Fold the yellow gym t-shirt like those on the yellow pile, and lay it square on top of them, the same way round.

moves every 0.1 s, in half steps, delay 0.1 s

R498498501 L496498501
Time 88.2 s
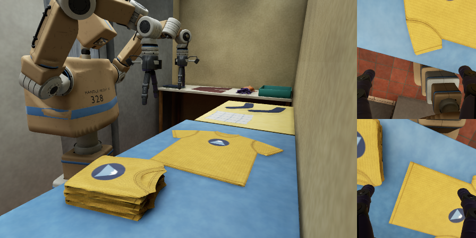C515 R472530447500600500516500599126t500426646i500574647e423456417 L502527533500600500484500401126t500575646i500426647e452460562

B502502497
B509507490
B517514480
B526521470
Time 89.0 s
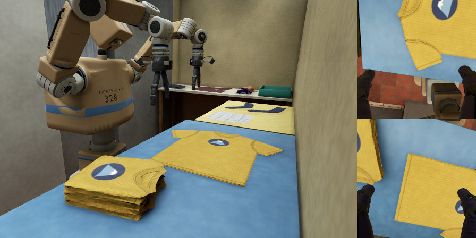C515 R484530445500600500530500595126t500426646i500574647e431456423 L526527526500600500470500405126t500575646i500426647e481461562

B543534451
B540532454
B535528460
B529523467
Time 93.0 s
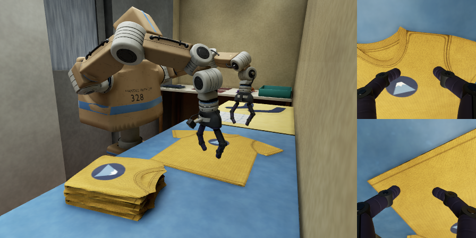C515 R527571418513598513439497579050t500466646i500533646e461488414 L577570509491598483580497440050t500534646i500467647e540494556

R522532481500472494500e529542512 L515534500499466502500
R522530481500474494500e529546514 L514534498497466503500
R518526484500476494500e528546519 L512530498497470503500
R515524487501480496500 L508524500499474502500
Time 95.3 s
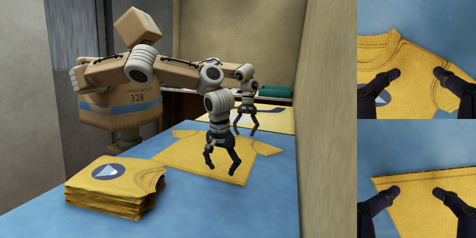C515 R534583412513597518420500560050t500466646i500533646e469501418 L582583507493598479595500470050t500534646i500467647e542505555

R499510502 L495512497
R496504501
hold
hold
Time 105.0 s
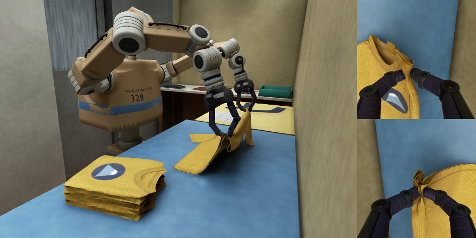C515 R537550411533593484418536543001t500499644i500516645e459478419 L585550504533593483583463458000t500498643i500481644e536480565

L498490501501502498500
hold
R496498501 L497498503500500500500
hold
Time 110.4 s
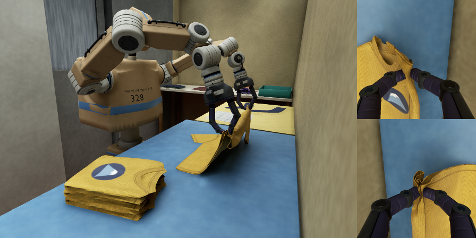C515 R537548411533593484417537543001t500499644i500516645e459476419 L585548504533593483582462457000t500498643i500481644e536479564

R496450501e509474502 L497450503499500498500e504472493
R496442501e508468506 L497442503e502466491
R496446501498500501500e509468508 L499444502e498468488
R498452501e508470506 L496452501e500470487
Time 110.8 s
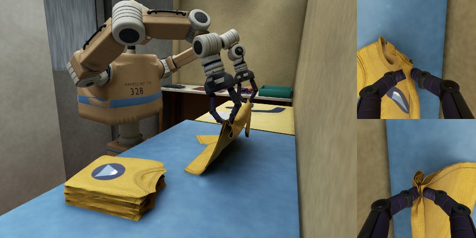C515 R537538411533593484418537543001t500499644i500516645e459469419 L585537505534592483582462457000t500498643i500481644e536472564

R498454501e508470506 L498454501e501468489
R498454501e507468504 L496454501e499466490
R496458501e507468502 L496458501e501468489
R496456501e507468502 L496454501e501468489
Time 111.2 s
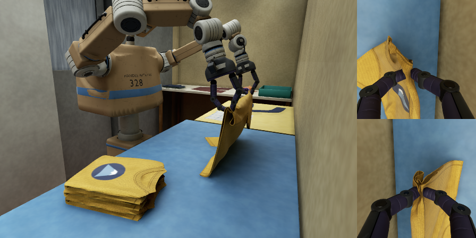C515 R537528411533593483417537542001t500499644i500516645e460462419 L585528504534592483582462457000t500498643i500481644e537464564

R496458501e507470502 L497458503e501470489
R496470501e508478500 L496470501e503476491
Re508494500 L499486502e506492492
Le503504491
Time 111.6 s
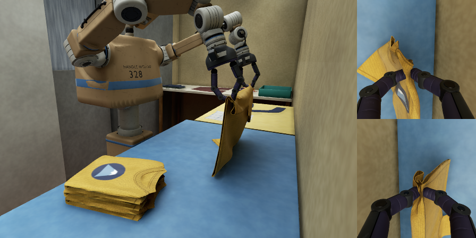C515 R537521411533593483417537542001t500499644i500516645e461457418 L585521504534592483582462457000t500498643i500481644e537459563

R496498501
L496494501500500500500
hold
hold
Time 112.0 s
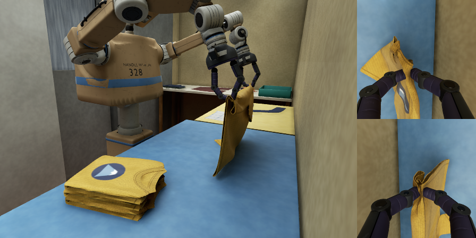C515 R537521411533593483417537542001t500499644i500516645e461457418 L585521504534593483582462457000t500498643i500481644e538460563

hold
hold
hold
hold
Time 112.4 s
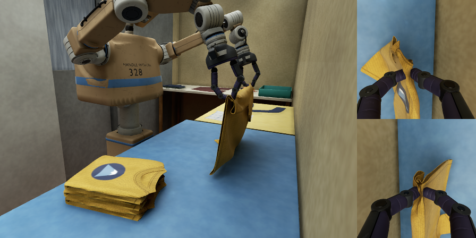C515 R537521411533593483417537542001t500499644i500516645e461457418 L585521504534593483582462457000t500498643i500481644e538459563

hold
hold
R498494499499500498500 L498494501499500498500
R501490498499500496500 L502490499499500496500
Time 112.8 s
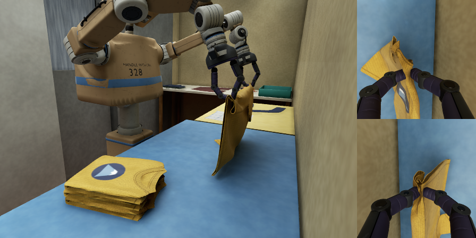C515 R537521411533593483417537542001t500499644i500516645e461457418 L585521504534593483582462457000t500498643i500481644e538459563

R507482496498500492500 L507482496496500493500e495490497
R511476495495500489500e495486506 L511476495495500491500e494484500
R514470492492500488500e493480506 L515468494494500487500e490482503
R516466491492500486500i500460475e493480506 L519466492494500485500e488480502
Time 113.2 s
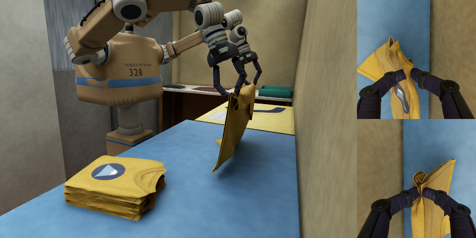C515 R540518410538590481420543541001t500499644i500516645e459454418 L587518503538590481580457458000t500498643i500481644e536456564

R517464489493500483500e495488504 L521464492491500484500e490480503
R517464489493500483500 L520464490491500484500i500538479e490482503
R519464488493500483500 L520462490493500483500
R520462490491500484500 L520462490494500485500
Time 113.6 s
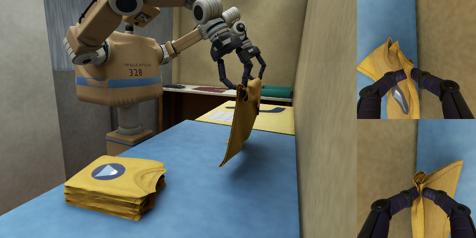C515 R544511407548584476425554539001t500498644i500516645e457451418 L592511501548584475575446461000t500498643i500482644e534452566

R519464488491500484500 L520464490492500486500
R520464490491500484500 L520464490491500484500
R520464490493500483500 L521464492491500484500
R520462490493500483500 L520462490491500484500
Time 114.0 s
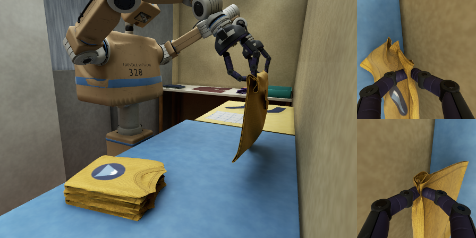C515 R550504405557577471432564535001t500498644i500516645e456450418 L597503498557577471569436465000t500498643i500482644e534451567

R519462488492500486500 L520464490493500483500
R517464489492500486500 L520464490493500483500
R516468491494500485500 L517468493494500485500
R512474492494500487500 L515472494495500489500
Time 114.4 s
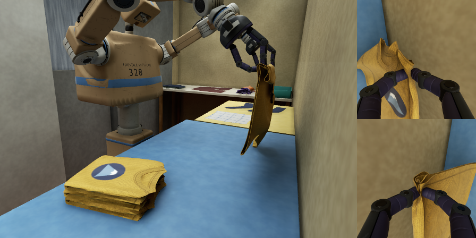C515 R554496402564569467438572532001t500498644i500516645e455449418 L602496495565569467561428468000t500498643i500482644e533450567

R509480495495500491500 L509480495496500493500
R505486496496500495500 L505486496496500495500
R502492499499500496500
L499496502499500498500
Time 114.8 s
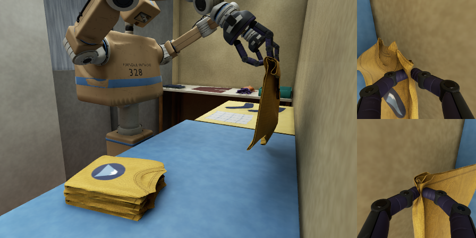C515 R557493401568565465442576530001t500498644i500516645e455449418 L605493494568565465558424470000t500498643i500482644e533450567

hold
hold
hold
hold
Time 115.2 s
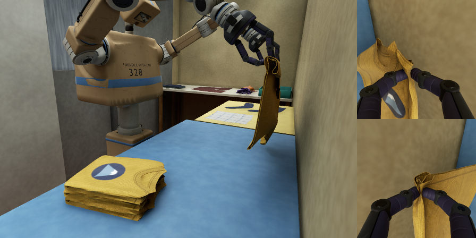C515 R557493401568564465443577530001t500498644i500516645e455449418 L605493494568565465557424471000t500498643i500482644e533450568

hold
L498498501
hold
hold
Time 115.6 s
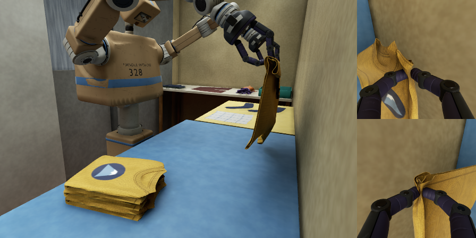C515 R557493401568564465443577530001t500498644i500516645e455449418 L605493494568565465557424471000t500498643i500482644e533450567

hold
hold
hold
hold
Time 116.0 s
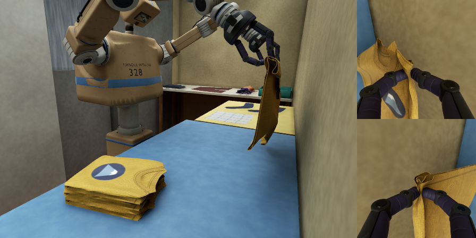C515 R557493401568564465443577530001t500498644i500516645e455449418 L605493494568565465557424471000t500498643i500482644e533450567

hold
hold
hold
hold
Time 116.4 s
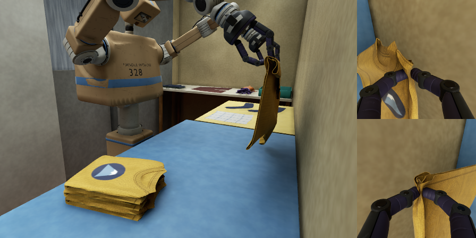C515 R557493401568564465443577530001t500498644i500516645e455449418 L605493494568565465557424471000t500498643i500482644e533450567

hold
R490500503 L493500504
R487504506 L487504506
R479508508501500502500 L480508510501500502500
R474514512501500504500 L473512514
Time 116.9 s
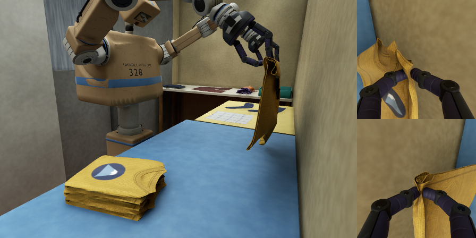C515 R556494401568564465443577530001t500498644i500516645e454449416 L604494495568565465557424470000t500498643i500482644e534450569

R467518516501500504500 L468518518501500504500
R461522518501500504500 L464522519503500503500
R460526518502500506500 L462524520504500505500
R460526518502500506500 L460526520
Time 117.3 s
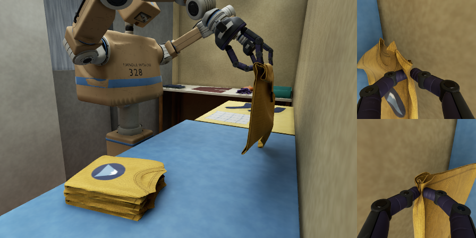C515 R549498405567566466441575530001t500498644i500516645e450449413 L597498498567566466559425469000t500498643i500482644e535450574

R462526520502500506500 L460528520502500506500
R461528518502500506500 L462528520502500506500
R463528517504500505500 L464528519504500505500
R463528517504500505500 L464528519504500505500
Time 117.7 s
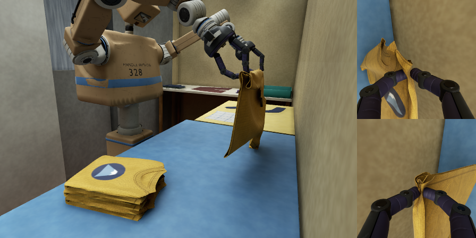C515 R542505408564569467438572531001t500498644i500516645e448450410 L590505502564569467562428469000t500498643i500482644e536452578

R463530517 L461530518
R463530517501500504500 L463528517504500505500
R463528517502500506500 L466528518
R464528519502500506500 L466530518502500506500e502502506
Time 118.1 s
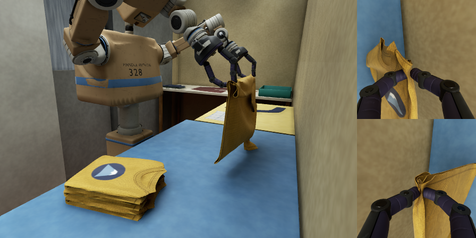C515 R535511412562571468436570532001t500498644i500516645e446451407 L583511506562572468564430467000t500498643i500482644e537453580

R464530519504500505500 L463532517502500506500e497496505
R465530517504500505500 L463530517e499496502
R465532515 L465530517503500503500
R465532517501500504500 L466532518504500505500
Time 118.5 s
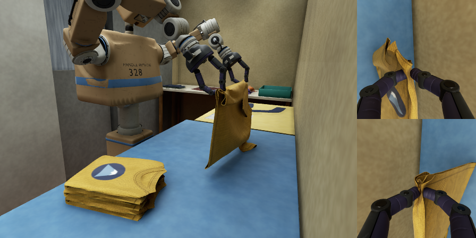C515 R528518415560574469434567534001t500498644i500516645e445453405 L576518509560574469566432467000t500498643i500482644e536452582

R469528515502500506500 L471528515504500505500
R474522512 L475522514
R481516508501500504500 L480516510501500502500
R487510506 L487510506501500502500
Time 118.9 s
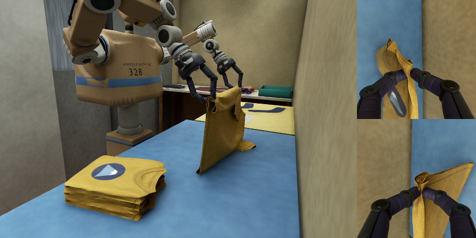C515 R522524418558576470432565534001t500498644i500516645e445454405 L570524512558576470567435466000t500498643i500482644e537454582

L492504502
hold
hold
hold
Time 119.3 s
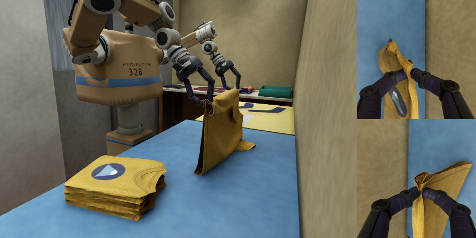C515 R521526419557577470432564535001t500498644i500516645e446454405 L569526513558576471568435465000t500498643i500482644e537454582

hold
hold
R498496501 L498496501
hold
L498496501
R498498501
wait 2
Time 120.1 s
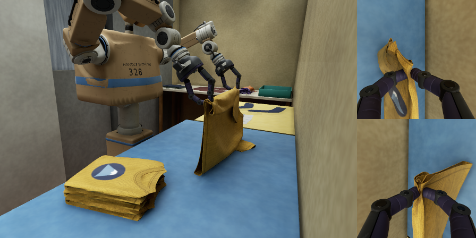C515 R522525419557577470432564535001t500498644i500516645e446454405 L569525512558576471568435465000t500498643i500482644e537454582

hold
R500492500 L500494500
R504488499 L502490499
R509482495499500498500 L506482498
R515478494 L509478495499500498500
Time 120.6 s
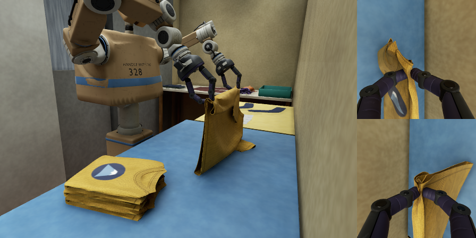C515 R523524418557576470432565535001t500498644i500516645e446454405 L570524512558576471568435465000t500498643i500482644e537453582

R518472490499500498500 L511476495
R522470489499500496500 L513474494499500498500
R523474487 L515476494499500496500
R525478486 L516478491
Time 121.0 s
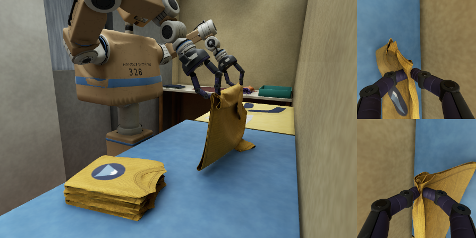C515 R528519416559575470433566534001t500498644i500516645e446453406 L574519510559575470567434466000t500498643i500482644e536452582

R526484488499500496500 L516484491
R528490488 L518488490499500498500
R531494485 L520492490
R534496482498500499500 L524492489
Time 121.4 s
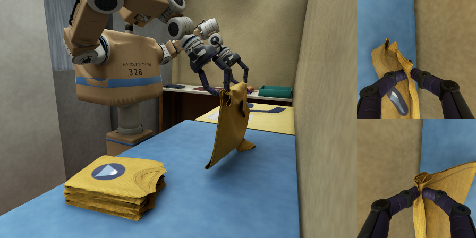C515 R534517412560574470434567534001t500498644i500516645e448454407 L578517508559575470566433466000t500498643i500482644e536452581

R535496483 L524494489498500499500
R533496484 L522494489497500497500
R526496488499500496500 L517496493
R516498491 L511496495
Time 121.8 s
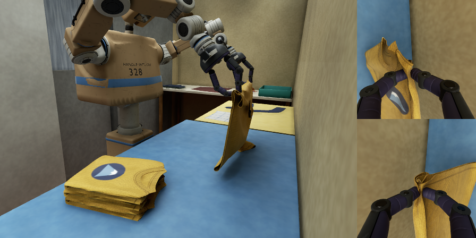C515 R542517409560574469434568534001t500498644i500516645e451456409 L583517506560574469566432467000t500498643i500482644e537454579

R505502496 L503498497
R496504501500500500500 L496502501
R489510505 L491510505
R483514507501500502500 L489514505501500502500
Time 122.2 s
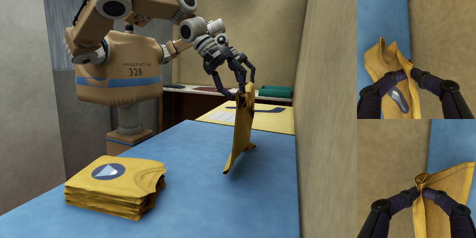C515 R542518409560574469435568533001t500498644i500516645e452457408 L583518505560573469565432467000t500498643i500482644e538454579

R482516510 L487514506
R482512510 L487512506
R482508510 L487508506502500501500
R481506508501500502500 L487504506
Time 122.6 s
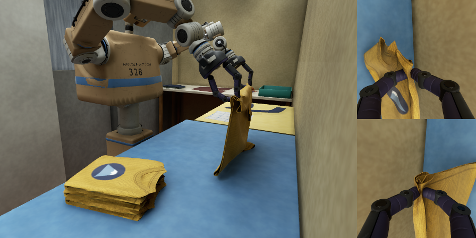C515 R539521410560574469434567534001t500498644i500516645e451457407 L581521506559574470566433466000t500498643i500482644e538455579

R479506508 L485504506
R478504509e496496499 L486504508e499498502
R478502511 L486502508
R478502511 L484502509
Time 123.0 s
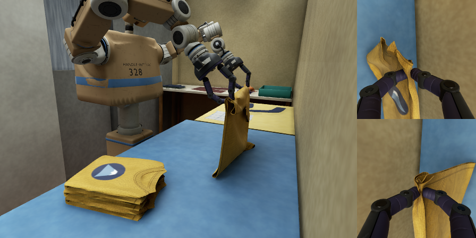C515 R535523412559574470434567534001t500498644i500516645e449457406 L579522508559575470567434466000t500498643i500482644e538455580

R476502511 L484502509501500502500
R476502511502500501500 L484502509
R474500512 L482500510
R474500510 L482500510
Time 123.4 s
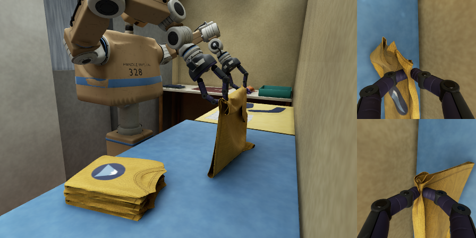C515 R531524414559575470433566534001t500498644i500516645e448456405 L576523509559575470567434466000t500498643i500482644e538455581

R476498511 L484498509
R480498510 L485498506
R483498507 L489496505
R489498505 L493498504
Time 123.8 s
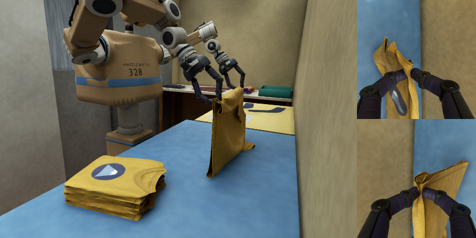C515 R527524416559575470433566535001t500498644i500516645e446456405 L573523511559575470567434466000t500498643i500482644e537454581

L495498504
R496496501
hold
hold
